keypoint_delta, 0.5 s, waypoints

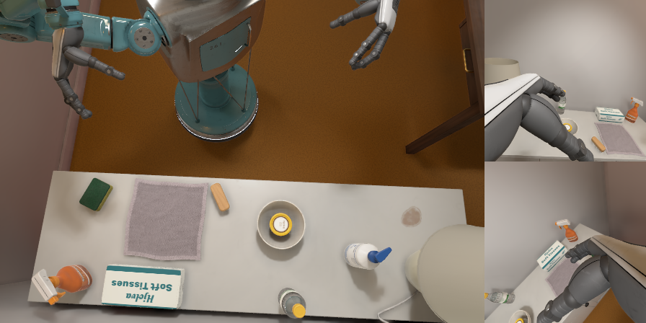R -291 616 303, 68 49 -55, -74 44 -51, 96, tips 15 -12 123, 21 106 124, 4 106 125. L 227 633 436, -75 59 -32, -26 18 95, 96, tips 15 12 123, 21 -106 124, 4 -106 125. Camera 1893, 0 97 25, 100 0 0

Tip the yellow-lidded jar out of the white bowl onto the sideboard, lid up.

R525529474477530506535474514t500522501i500478501m500478500
